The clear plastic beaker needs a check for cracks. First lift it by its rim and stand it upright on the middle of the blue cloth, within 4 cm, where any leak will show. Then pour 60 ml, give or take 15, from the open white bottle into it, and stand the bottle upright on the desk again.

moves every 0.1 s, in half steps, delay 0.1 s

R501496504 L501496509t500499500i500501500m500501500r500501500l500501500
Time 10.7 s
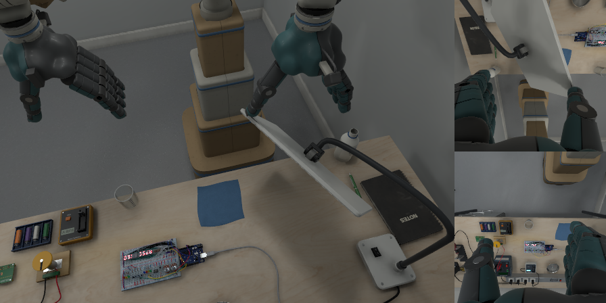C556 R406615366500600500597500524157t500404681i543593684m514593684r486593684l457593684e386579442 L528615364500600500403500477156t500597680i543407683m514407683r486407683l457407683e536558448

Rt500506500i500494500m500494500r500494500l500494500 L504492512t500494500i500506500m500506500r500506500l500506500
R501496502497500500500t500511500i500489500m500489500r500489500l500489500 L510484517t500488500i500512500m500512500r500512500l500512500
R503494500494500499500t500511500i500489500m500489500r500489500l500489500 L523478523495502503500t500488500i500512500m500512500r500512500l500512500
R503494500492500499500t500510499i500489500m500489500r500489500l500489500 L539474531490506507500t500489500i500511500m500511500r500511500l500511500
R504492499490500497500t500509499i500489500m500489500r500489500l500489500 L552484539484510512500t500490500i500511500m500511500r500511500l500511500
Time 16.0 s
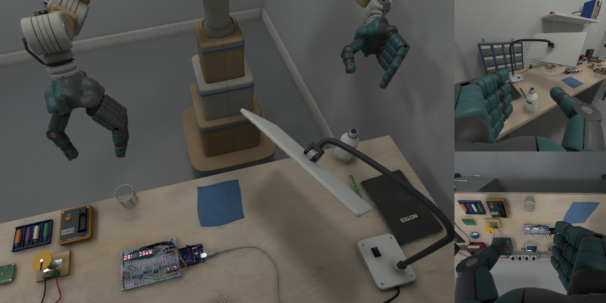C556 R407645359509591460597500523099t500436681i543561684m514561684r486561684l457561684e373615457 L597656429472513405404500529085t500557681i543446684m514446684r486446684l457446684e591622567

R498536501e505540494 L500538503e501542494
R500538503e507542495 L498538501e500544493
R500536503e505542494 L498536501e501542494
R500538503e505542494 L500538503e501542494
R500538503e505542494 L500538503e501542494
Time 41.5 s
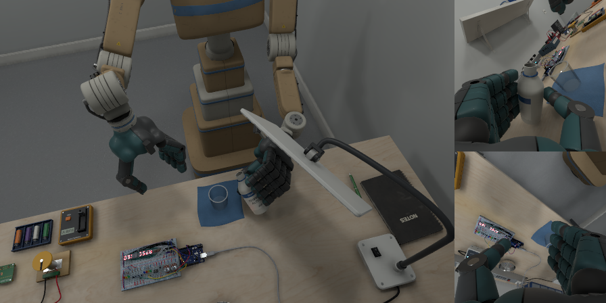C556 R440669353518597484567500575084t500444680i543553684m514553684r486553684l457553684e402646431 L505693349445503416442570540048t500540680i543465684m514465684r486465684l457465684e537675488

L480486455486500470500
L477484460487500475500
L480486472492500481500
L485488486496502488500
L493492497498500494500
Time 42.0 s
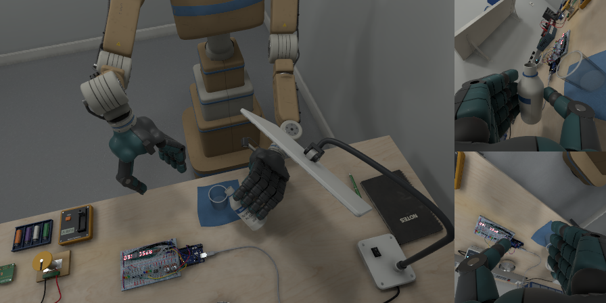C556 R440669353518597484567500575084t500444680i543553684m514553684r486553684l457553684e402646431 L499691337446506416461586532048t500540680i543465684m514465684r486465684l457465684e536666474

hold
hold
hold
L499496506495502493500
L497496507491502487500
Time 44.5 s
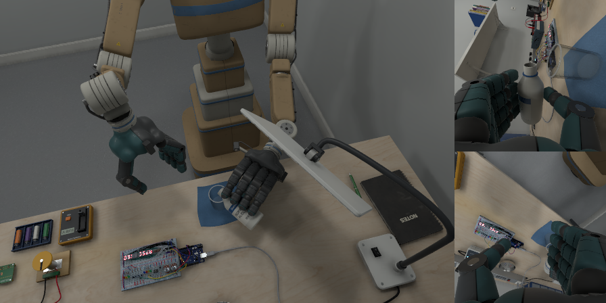C556 R440669353518597484567500575084t500444680i543553684m514553684r486553684l457553684e402646431 L495691338445506416490599514048t500540680i543465684m514465684r486465684l457465684e534666475

L501494504499500498500
L501492504498500497500
hold
L502494506499500498500
L500494507497500500500
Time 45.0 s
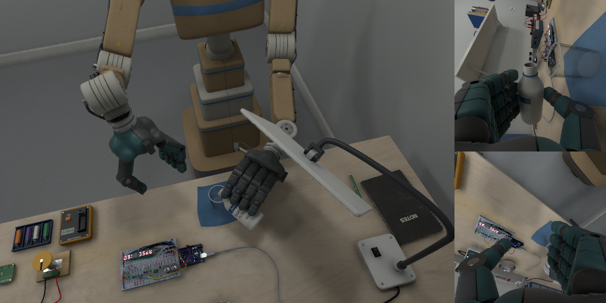C556 R440669353518597484567500575084t500444680i543553684m514553684r486553684l457553684e402646431 L495691338446507416492599513048t500540680i543465684m514465684r486465684l457465684e534666475

L500492507496500498500
hold
L501492504499500498500
L501494504499500498500
L501492504498500497500
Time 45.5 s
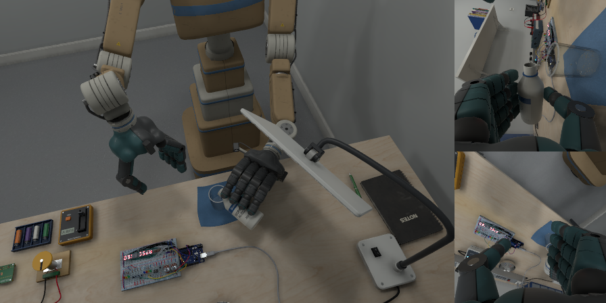C556 R440669353518597484567500575084t500444680i543553684m514553684r486553684l457553684e402646431 L495691338446506416494599511048t500540680i543465684m514465684r486465684l457465684e534666475

hold
L502492506499500498500
L502494506498500497500
hold
L499492506499502498500
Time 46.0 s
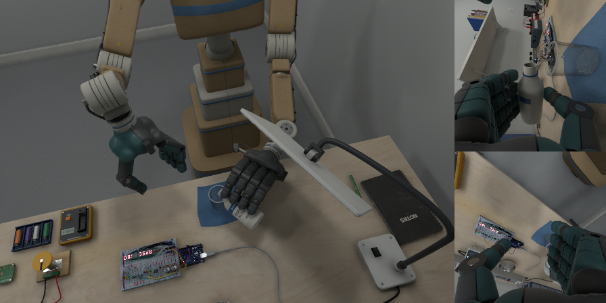C556 R440669353518597484567500575084t500444680i543553684m514553684r486553684l457553684e402646431 L495691338446506416497600509048t500540680i543465684m514465684r486465684l457465684e534666475

L499492506499502498500
L502492506498500497500
hold
L499492506499500498500
L499492506499500498500
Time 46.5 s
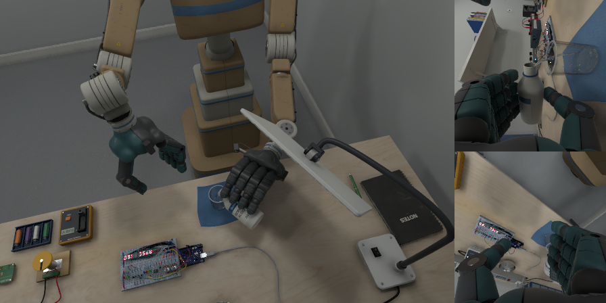C556 R440669353518597484567500575084t500444680i543553684m514553684r486553684l457553684e402646431 L495690338446506416499600508048t500540680i543465684m514465684r486465684l457465684e534667475

L501492504498500497500
hold
L502492506499500498500
L502492506499500498500
L499494506499500498500
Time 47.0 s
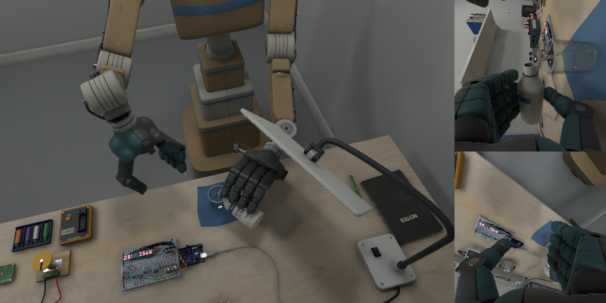C556 R440669353518597484567500575084t500444680i543553684m514553684r486553684l457553684e402646431 L495690338446506416501600507048t500540680i543465684m514465684r486465684l457465684e534667475

L499494506
hold
L502492506
hold
hold
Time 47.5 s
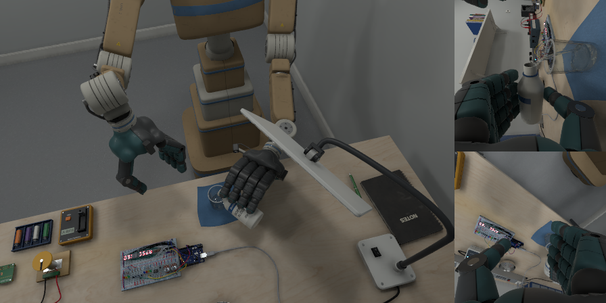C556 R440669353518597484567500575084t500444680i543553684m514553684r486553684l457553684e402646431 L495690338446506416501600507048t500540680i543465684m514465684r486465684l457465684e534667475

hold
hold
hold
L502490506
L503490508
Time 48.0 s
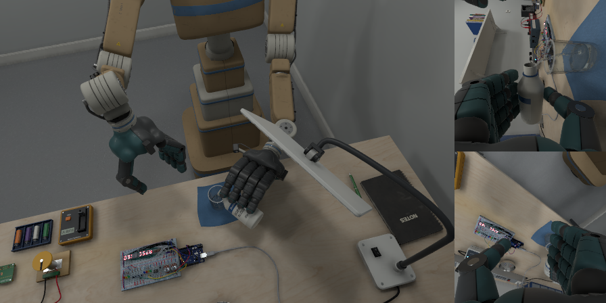C556 R440669353518597484567500575084t500444680i543553684m514553684r486553684l457553684e402646431 L495690338446506416501600507048t500540680i543465684m514465684r486465684l457465684e534667475

hold
hold
hold
hold
hold
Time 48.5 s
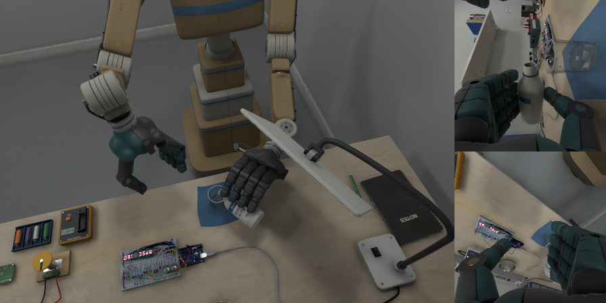C556 R440669353518597484567500575084t500444680i543553684m514553684r486553684l457553684e402646431 L496690338446506416501600507048t500540680i543465684m514465684r486465684l457465684e534667476

L501494504499500498500
L501494504498502497500
L499492506498502497500
L501492504498500497500
L501492504498500497500
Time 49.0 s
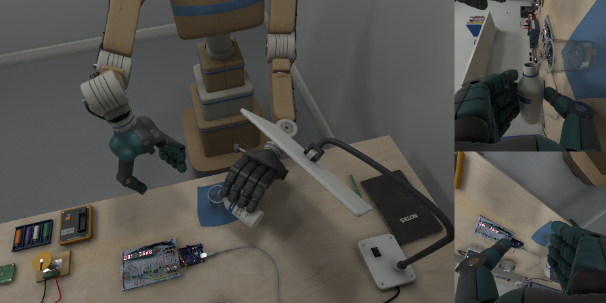C556 R440669353518597484567500575084t500444680i543553684m514553684r486553684l457553684e402646431 L495690338445506416504600505048t500540680i543465684m514465684r486465684l457465684e534667475

hold
L499492506499500498500
hold
hold
hold
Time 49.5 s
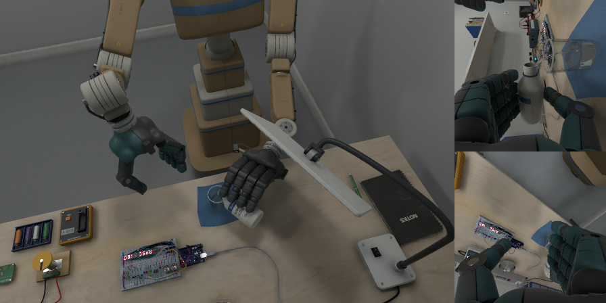C556 R440669353518597484567500575084t500444680i543553684m514553684r486553684l457553684e402646431 L495690338446506416505600504048t500540680i543465684m514465684r486465684l457465684e534667475

hold
hold
L502494506497500500500
L502494506496500498500
L501494504498500497500
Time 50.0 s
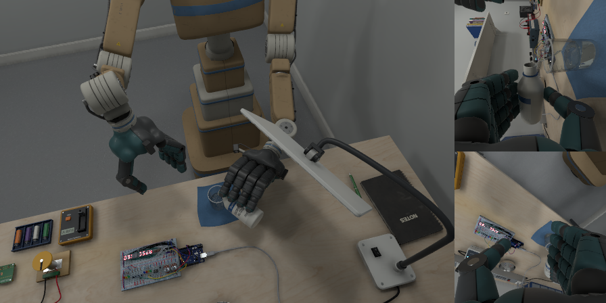C556 R440669353518597484567500575084t500444680i543553684m514553684r486553684l457553684e402646431 L495690338446506416506600503048t500540680i543465684m514465684r486465684l457465684e534667475

L501492504
L501492504499500498500
hold
hold
hold
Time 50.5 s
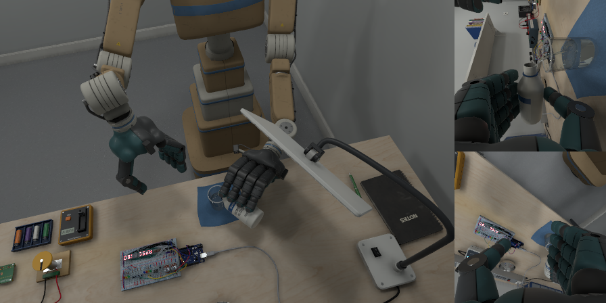C556 R440669353518597484567500575084t500444680i543553684m514553684r486553684l457553684e402646431 L495690338446506416507600502048t500540680i543465684m514465684r486465684l457465684e534667475

hold
hold
L502494506502500503500
L502494506506500508500
L502496506508500514500
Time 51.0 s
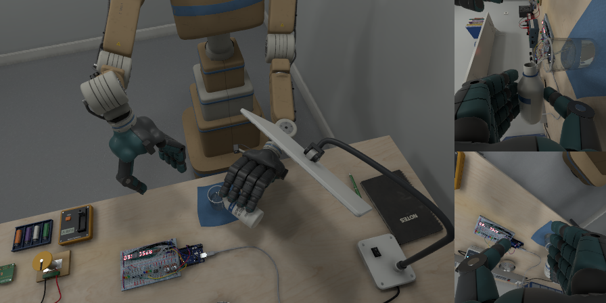C556 R440669353518597484567500575084t500444680i543553684m514553684r486553684l457553684e402646431 L495690338446506416505600504048t500540680i543465684m514465684r486465684l457465684e534667475

L501496504511498519500
L502498503515498524500
L505498504516498526500
L507496503516498526500
L508494501517498527500
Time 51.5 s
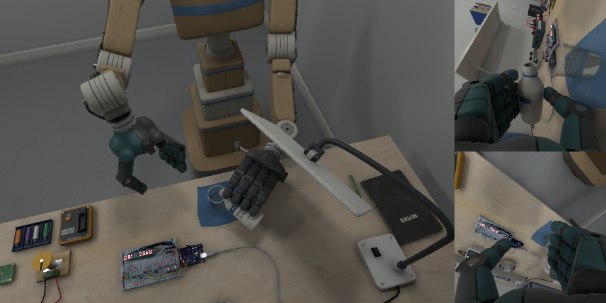C556 R440669353518597484567500575084t500444680i543553684m514553684r486553684l457553684e402646431 L496691337446506416482597518048t500540680i543465684m514465684r486465684l457465684e534666475

L510492500517498527500
L514492502516498526500
L520494515517498527500
L527498527515498528500
L529502543515498531500
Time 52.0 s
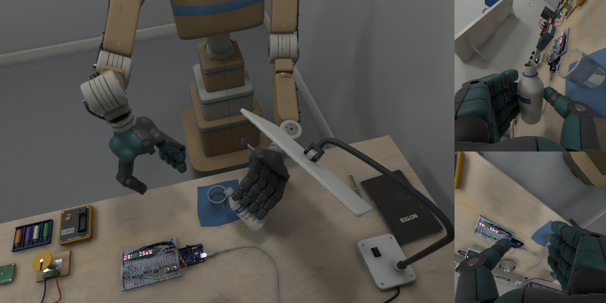C556 R440669353518597484567500575084t500444680i543553684m514553684r486553684l457553684e402646431 L501691339446506416458585533048t500540680i543465684m514465684r486465684l457465684e537668476

L526502553515500531500
L519502558515500531500
L512500555514500534500
L504498554514502534500
L500496549513502532500
